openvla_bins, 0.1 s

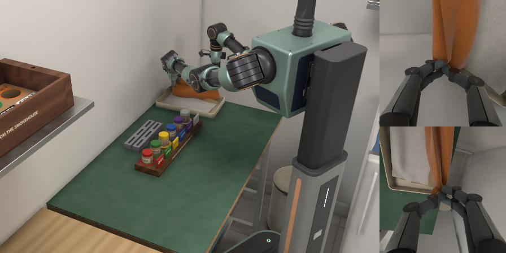R 122 -239 2193, -1 82 57, 15 -56 82, 0, tips 0 -3 142, 12 7 146, -12 4 144. L -66 -231 2229, 8 27 96, -20 95 -25, 0, tips 0 7 142, 12 -4 145, -12 -6 144. Base. Camera 1106, 2 -84 -54

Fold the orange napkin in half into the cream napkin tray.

128 128 128 128 128 128 0 128 128 128 128 128 128 128 128 128 128 128 128 128 128 128 0 128 128 128 128 128 128 128 128 128 128 128 128
